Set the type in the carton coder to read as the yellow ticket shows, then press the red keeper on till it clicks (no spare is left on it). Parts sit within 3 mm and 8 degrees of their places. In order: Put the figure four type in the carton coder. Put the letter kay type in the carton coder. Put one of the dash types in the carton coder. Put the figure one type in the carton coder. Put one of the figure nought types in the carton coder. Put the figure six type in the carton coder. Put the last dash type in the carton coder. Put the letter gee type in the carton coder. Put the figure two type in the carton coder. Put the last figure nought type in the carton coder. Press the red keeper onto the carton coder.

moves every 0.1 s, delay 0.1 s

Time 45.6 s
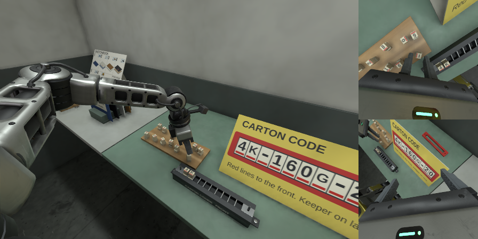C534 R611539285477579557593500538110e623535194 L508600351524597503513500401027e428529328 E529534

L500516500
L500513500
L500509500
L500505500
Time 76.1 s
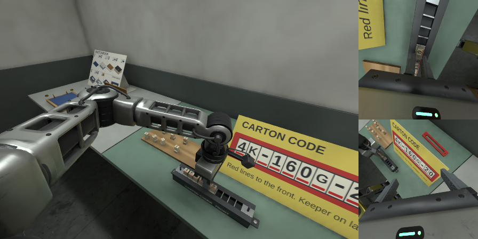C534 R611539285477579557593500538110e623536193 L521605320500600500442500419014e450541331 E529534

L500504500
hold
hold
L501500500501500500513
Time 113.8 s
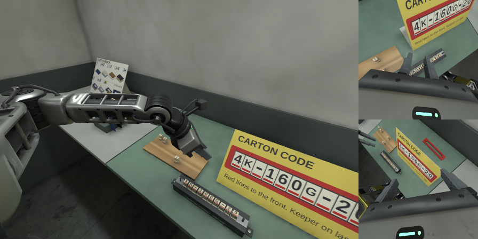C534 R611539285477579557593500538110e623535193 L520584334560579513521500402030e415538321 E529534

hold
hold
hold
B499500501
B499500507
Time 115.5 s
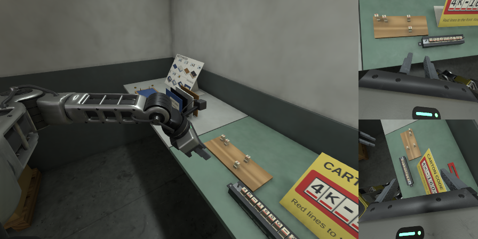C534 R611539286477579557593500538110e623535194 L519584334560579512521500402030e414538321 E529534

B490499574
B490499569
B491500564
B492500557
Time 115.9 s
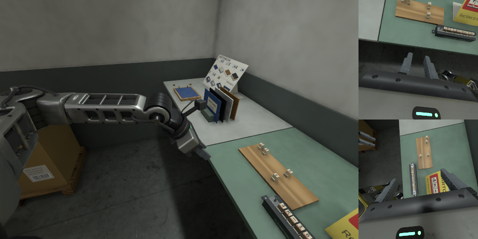C534 R611539286477579557593500538110e623535194 L519584334560579512521500402030e414538321 E529534

B494500550
L501500500 B495500541
R501500499 B496500531
L501500500 B497500521
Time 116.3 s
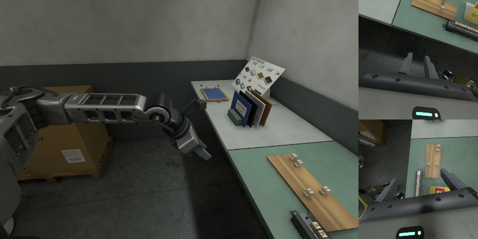C534 R611539286477579557593500538110e623535195 L520584334560579512521500402030e413538320 E529534

B498500511
R501500499 L501500500 B499500504
B499500506
B497500513
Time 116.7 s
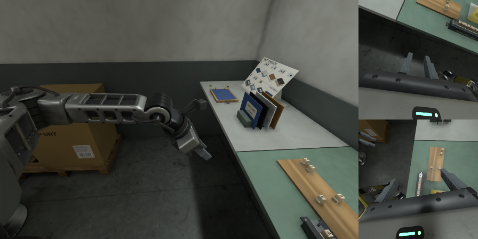C534 R611539285477579557593500538110e623535193 L520584334560579512521500402030e415538321 E529534

B495500521
B493499528
R499500501 B492499534
B491500540
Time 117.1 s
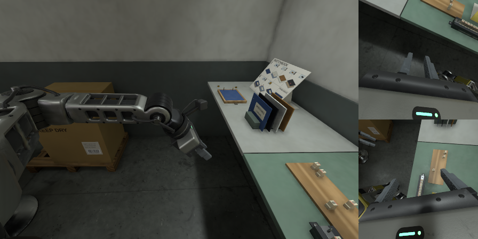C534 R611539285477579557593500538110e623535193 L520584334560579512521500402030e415538321 E529534

L499500500 B489500546
B488500552
B487499557
B486499561
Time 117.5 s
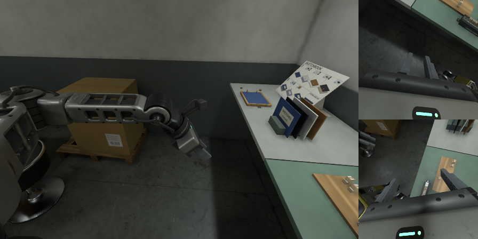C534 R611539285477579557593500538110e623535194 L520584334560579513521500402030e415538321 E529534

L500500500 B485499566
B484499570
B483499573
R500500500 B482499576
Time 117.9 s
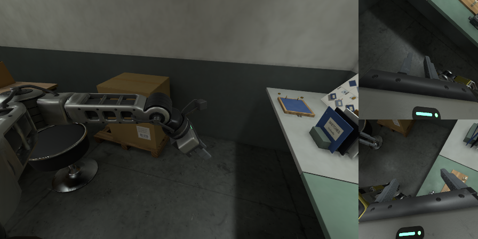C534 R611539285477579557593500538110e623535194 L520584334560579512521500402030e414538321 E529534

B481499579
L499500500 B481498580
B481498581
R500500500 B481499582
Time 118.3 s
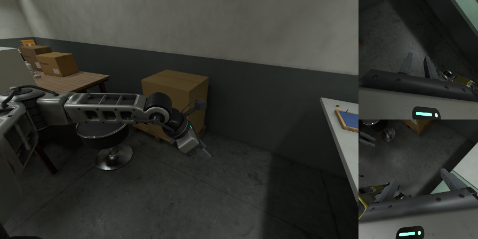C534 R611539286477579557593500538110e623535194 L519584334560579512521500402030e414538321 E529534

B481499583
B481498582
B481498581
B482499580
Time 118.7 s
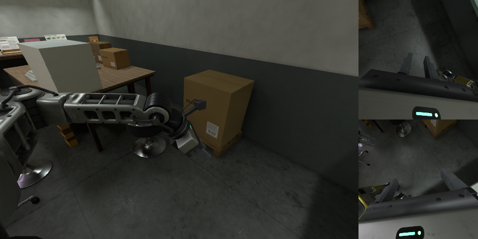C534 R610539286477579557593500538110e623535194 L519584334560579512521499402030e414538321 E529534

B483499578
B483499574
B483499571
B484499568
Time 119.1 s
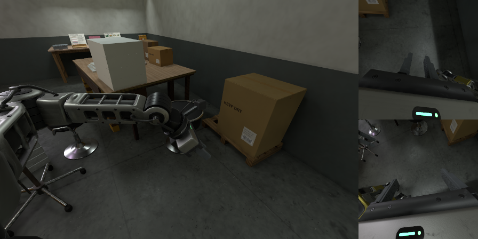C534 R610539286477579557593500538110e623535196 L519584334560579512521500402030e411538318 E529534

L501500500 B485499564
R501500500 B486499559
B488499553
B489500548
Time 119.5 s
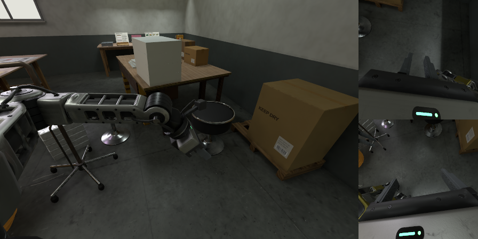C534 R611539286477579557593500538110e623535196 L520584334560579512521500402030e412538319 E529534

B490500543
B492500537
R500500499 B493499530
L501500500 B494500523
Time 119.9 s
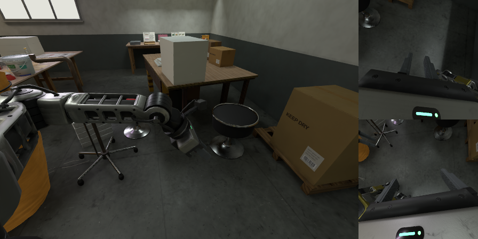C534 R611539286477579557593500538110e623535194 L520584334560579512521500402030e415538321 E529534

R501500499 B496500517
L501500500 B498500510
hold
B497500495
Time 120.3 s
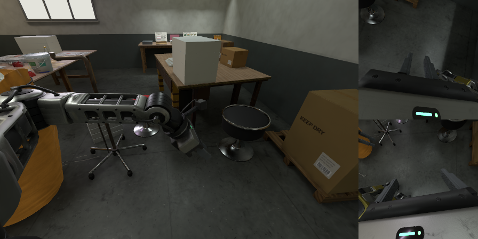C534 R611539285477579557593500538110e623535193 L520584334560579512521500402030e415538321 E529534

B494500486
B489500477
R501500498500501500500 B485501469
B481501460
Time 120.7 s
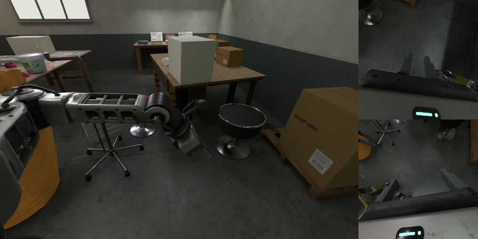C534 R611539285477579557593500537110e622535190 L520584334560579512521499402030e416538321 E529534

L500499499 B478501452
L501500499 B474501446
R500500499 L501500499501501500500 B471501440
B469502434
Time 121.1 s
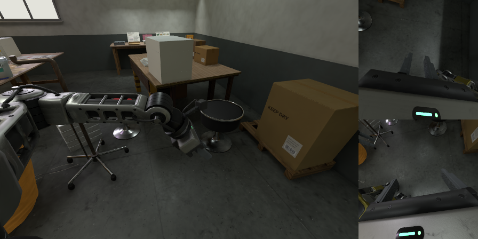C534 R611539285477579557593500537110e623535193 L520584334560579512521500402030e415538321 E529534

R500499499 L500499500500500500500 B467502429
L500500500 B465503425
B464503422
B463503421
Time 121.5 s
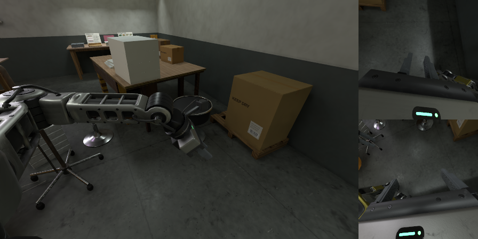C534 R611539285477579557593500537110e621535187 L520584334560579512520500402030e417538322 E529534

B463502420
B463503420
B464503422
R499500500 B465503425
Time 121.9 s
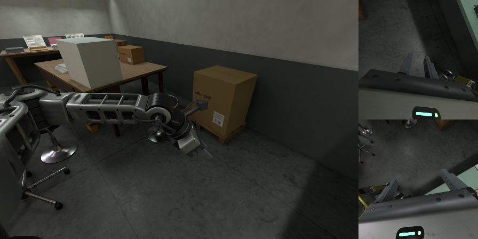C534 R611539285477579557593500537110e621535187 L520584334560579512520500402030e417538322 E529534

B467502428
B469502432
B471501438
B474501444
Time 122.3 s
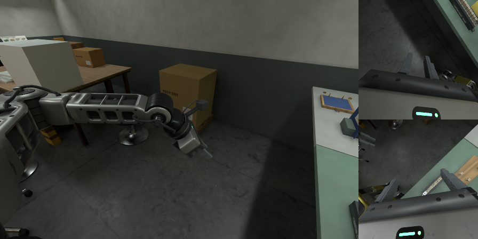C534 R611539285477579558593500537110e621535189 L520584334560579512520500402030e417538322 E529534

B477501451
B481501458
R499500502 L499500501 B484501467
B488500475
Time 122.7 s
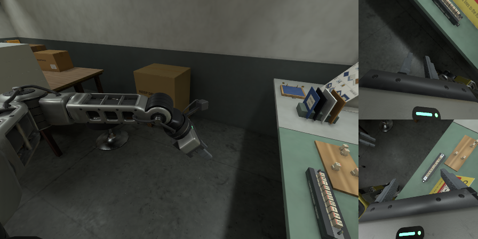C534 R611539285477579558593500537110e623535193 L520584334560579512520500402030e415538322 E529534

B493500484
R500500501 L499500501 B497500493
hold
hold
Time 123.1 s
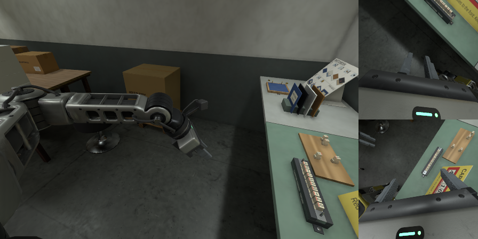C534 R611539285477579557593500537110e623535193 L520584334560579513520500402030e415538321 E529534

hold
hold
E495500
E477499
E448497
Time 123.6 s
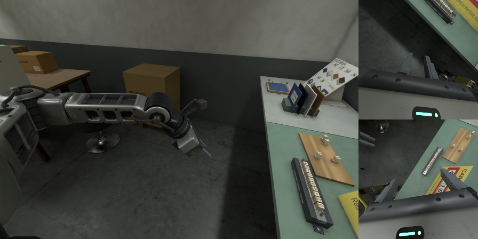C534 R610539286477579557593500537110e623535194 L519584334560579513521500402030e414538321 E528534

E415495
E385493
E365492
E357492
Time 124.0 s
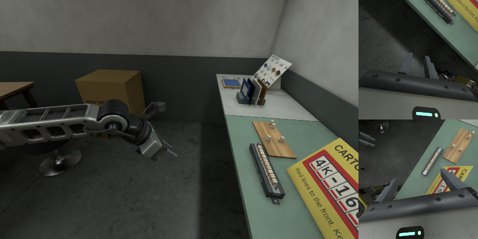C533 R587539317461579547577500564110e628535234 L486584335553579531550500413030e390539290 E510533

E362492
E379493
E407494
E442497
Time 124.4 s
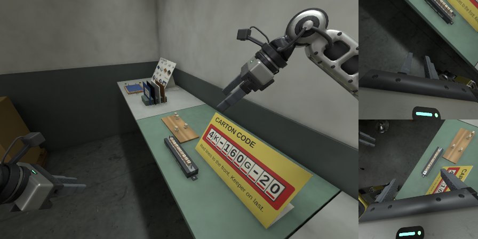C530 R514540352440579513521500598110e597536311 L423585304523579557593500462030e375540209 E472530

hold
hold
hold
hold
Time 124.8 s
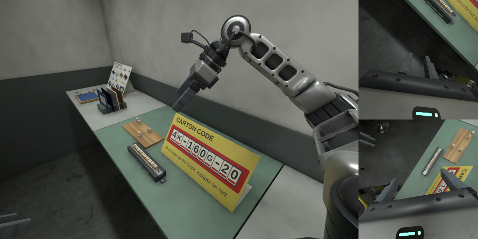C530 R496540353438579504507500600110e584536324 L413585292515579560597500476030e379540192 E464530

hold
hold
R505503505500503500460
R510507512500505499460
R517513521500506498472
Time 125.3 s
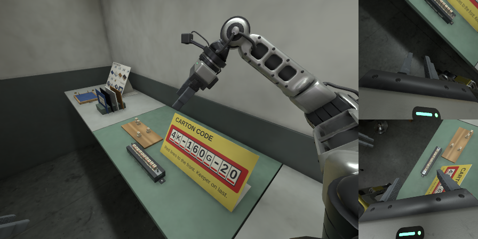C530 R497541354439579506510500600077e585536324 L413585292515579560597500476030e379540191 E464530

R524519529500507498500
R530524536499508498500
R534528540499508497500
R535532541500507497500
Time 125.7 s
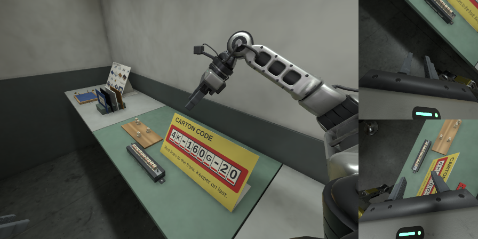C530 R508550368442581512520501598064e589536320 L413585292515579560597500476030e379540191 E464530

R535534541500508497500
R535535539499509497500
R535537536499510498500
R536540531500511498500
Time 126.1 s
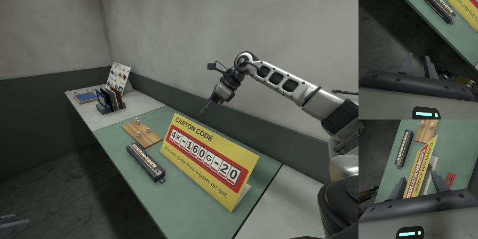C530 R524565386448583517532501595064e591538319 L413585292515579560597500476030e379540191 E464530

R537542527501513499500
R537544523501514500500
R538545519501515501500
R539546515502517502500
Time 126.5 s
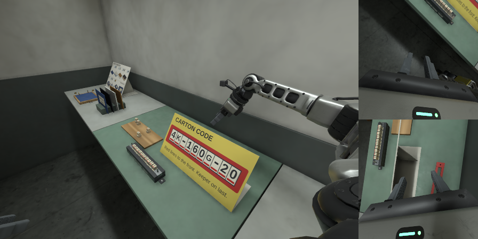C530 R540585398452584527550500586064e594539316 L413585292515579560597500476030e379540191 E464530

R538544512502518503500
R533538508502516502500
R525531505502513501500
R517522503502510501500
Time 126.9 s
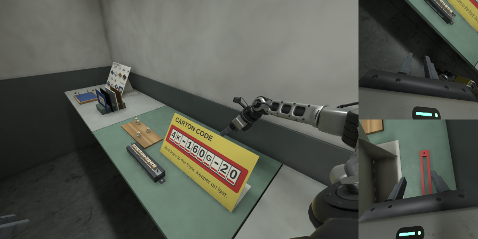C530 R557604403459581542572500570064e597539313 L413585292515579560597500476030e379540191 E464530

R511514502501507501500
R505508500501504500500
R501504500500502500500
R500501500500501500500
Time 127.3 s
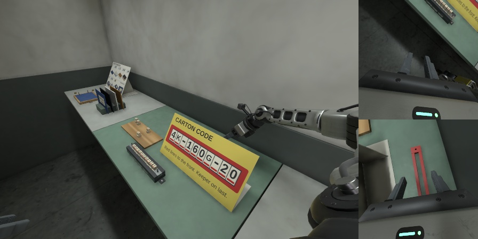C530 R560609403461580546576500564064e598539312 L413585292515579560597500476030e379540191 E464530

hold
hold
hold
R500516500
R500531500
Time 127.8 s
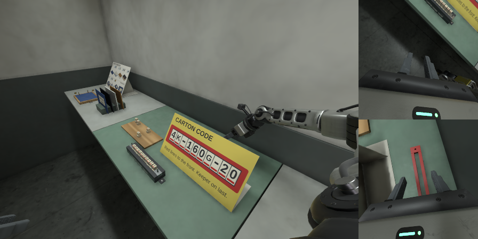C530 R560609403462580546577500564064e597540313 L413585292515579560597500476030e379540191 E464530

R500537500500501500500
R501535500
R500529500
R500521500
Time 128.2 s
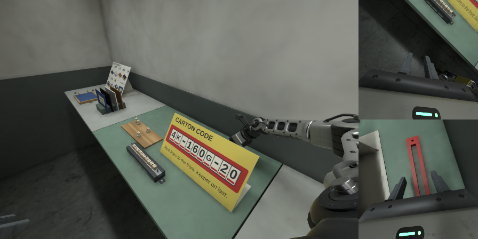C530 R560623403462580546577500564064e594547314 L413585292515579560597500476030e379540191 E464530

R500513500
R500508500
R500505500
hold
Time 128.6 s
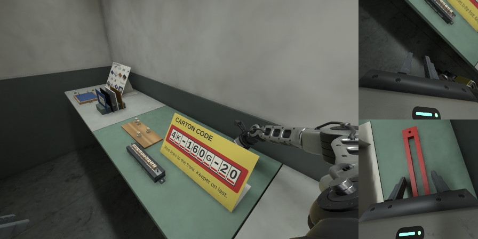C530 R560630403462580547577500564064e592551315 L413585292515579560597500476030e379540191 E464530

hold
R500500500
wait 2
R500500500500500500472
hold
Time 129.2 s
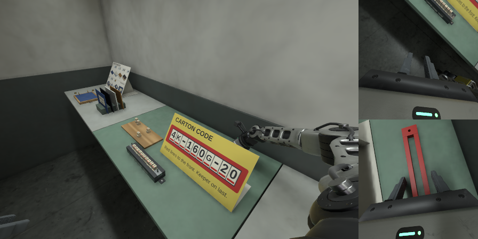C530 R560631403462580547577500564063e592552315 L413585292515579560597500476030e379540191 E464530

hold
hold
R500496500
R500488500500500500493
R500476500
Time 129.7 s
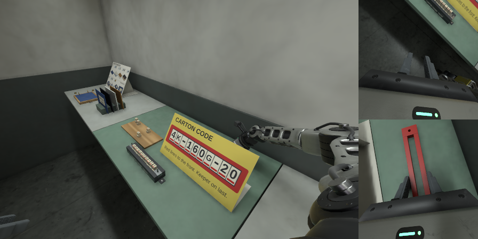C530 R560630403462580547577500563043e592550315 L413585292515579560597500476030e379540191 E464530

R500463500
R495453500
R485446501500498501500
R475445501
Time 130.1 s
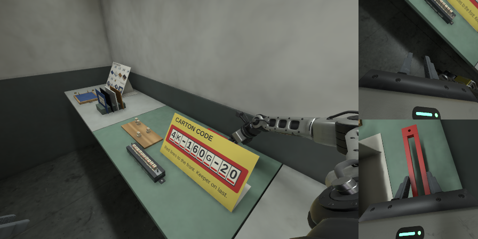C530 R559615403462580547577499563043e596542313 L413585292515579560597500476030e379540191 E464530

R469447502500497500500
R464450501500497500500
R459453500500497500500
R456456499500498500500
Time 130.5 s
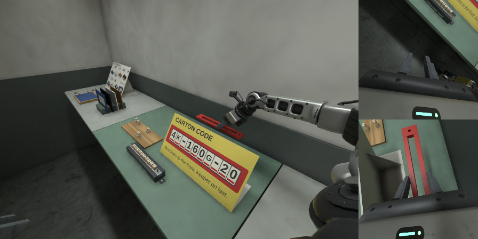C530 R546592403460580545575500566043e597537313 L413585292515579560597500476030e379540191 E464530

R453460497500498501500e483504517
R449466494e480506517
R445473491e477507518
R443485486
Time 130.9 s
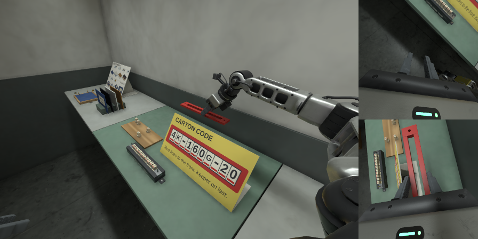C530 R522573401459580544573500568043e587541322 L413585292515579560597500476030e379540191 E464530

R442496483
R443508481500501501500
R445518480
R447525480
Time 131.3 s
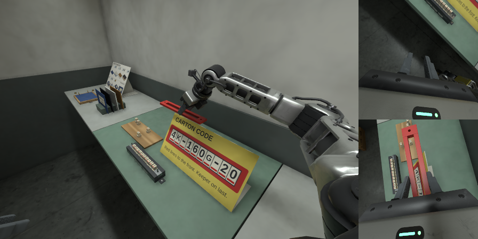C530 R497572393459580544574500568043e575546328 L413585292515579560597500476030e379540191 E464530

R450530480500500500500
R453534481
R456539481
R460543483
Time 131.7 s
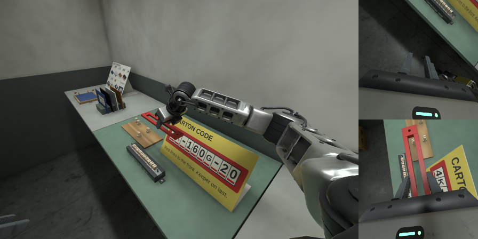C530 R477584386459580544574500567043e564552331 L413585292515579560597500476030e379540191 E464530

R465547485
R472546488
R482541491
R492532495
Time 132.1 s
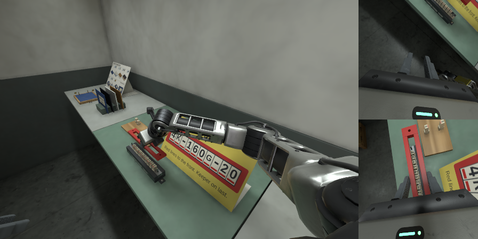C530 R462605379459580544574500567043e552562330 L413585292515579560597500476030e379540191 E464530

R497522499
R499513500
R500506500
R501502500
